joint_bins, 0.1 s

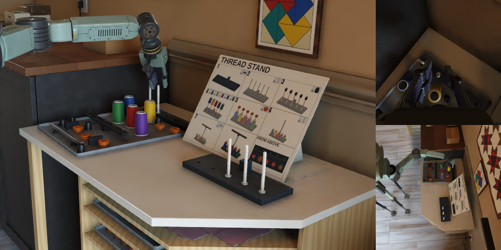R joints -46 92 89 71 114 75 123, 951 176 133, 44 25 -86, 49 -87 0, 30. Torso joints 604. Base. Camera -231 -1182 538, 67 68 -30, 72 -69 2

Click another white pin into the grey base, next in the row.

129 126 130 127 130 125 127 64 128 128 128 128
